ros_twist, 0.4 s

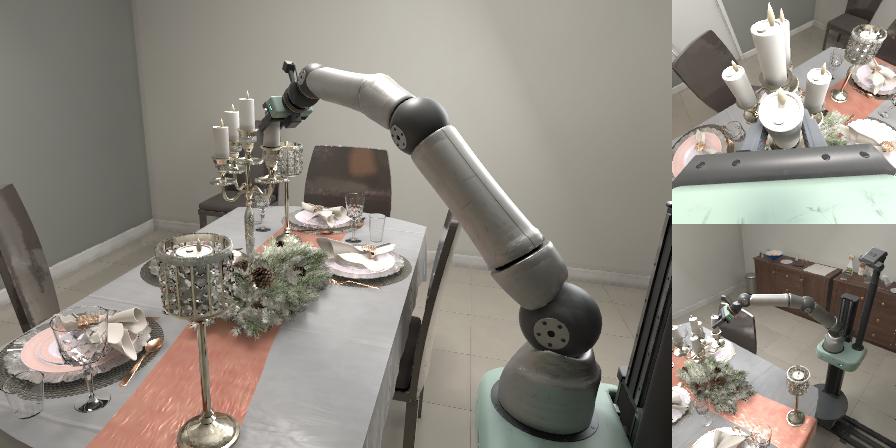R 706 -459 525, 69 -48 -54, -57 -82 0, 40. Base. Camera 209 733 680, 24 -92 -31, -97 -26 2

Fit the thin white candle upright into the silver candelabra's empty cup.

twist: {linear: {x: 0.007, y: -0.004, z: -0.026}, angular: {x: 0.10, y: 0.14, z: 0.00}}
gripper: {position: 0.030}
cmd_vel: {linear: {x: 0.000, y: 0.000}, angular: {z: 0.000}}
